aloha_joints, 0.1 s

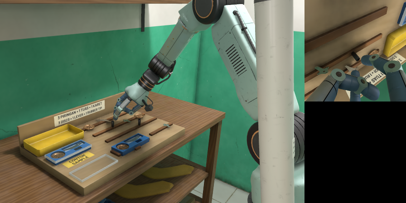R joints 20 23 103 62 43 -110, 550 -55 78, 44 43 -79, 56 56 61, 31, tips 0 28 102, 18 11 147, -18 10 147. Torso joints 164. Base. Camera -170 662 515, 58 -74 -35, -78 -63 3
[0.342, 0.403, 1.794, 1.075, 0.746, -1.927, 0.22, 0.000, 0.028, 0.102, 0.018, 0.011, 0.147, -0.018, 0.010, 0.147, 0.164, 0.000, 0.000, 0.000]

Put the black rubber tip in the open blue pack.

[0.325, 0.424, 1.788, 1.092, 0.728, -1.937, 0.21, 0.000, 0.028, 0.103, 0.018, 0.010, 0.146, -0.017, 0.010, 0.146, 0.164, 0.000, 0.000, 0.000]
